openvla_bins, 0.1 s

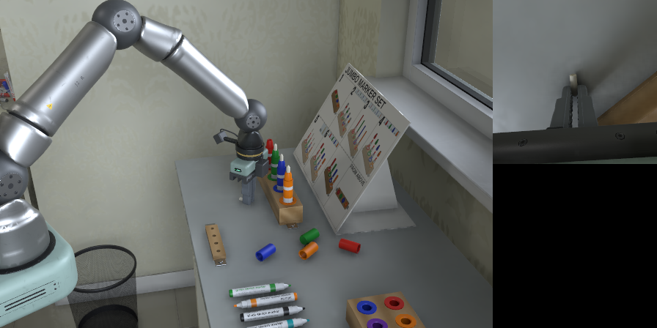R 5 85 1479, -2 88 48, 48 -41 78, 6. Base. Camera 763, -2 -89 -46

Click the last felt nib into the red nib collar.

129 121 126 130 129 116 0 128 128 128
